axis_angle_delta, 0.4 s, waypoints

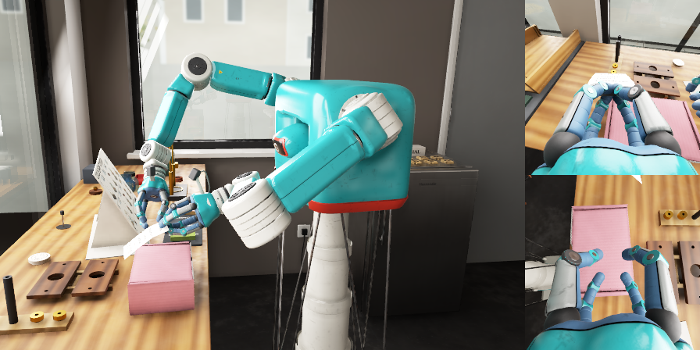R 491 -46 166, 6 70 -71, 67 -55 -49, 39, tips 0 -26 124, 26 0 123, 0 27 123, -26 0 123. L 456 126 216, 94 8 -34, 31 -66 68, 0, tips 0 6 123, 7 0 123, 0 -7 123, -8 0 123. Base. Camera 444 1081 571, -21 -95 -24, -98 22 1

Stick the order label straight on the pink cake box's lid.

right position: 0.0 0.1 0.1; rotation: 0.40 -0.46 -0.79 0.1; gripper: 3.9; thumb: 0.0 0.0 0.0; index: 0.0 0.0 0.0; middle: 0.0 0.0 0.0; ring: 0.0 0.0 0.0
left position: -2.8 -10.1 -6.2; rotation: 0.14 -0.34 -0.93 6.6; gripper: 0.0; thumb: 0.1 -0.8 -0.5; index: -0.9 0.0 -0.5; middle: 0.3 0.7 -0.3; ring: 0.6 0.4 -0.3
base: 0.0 0.0 0.0
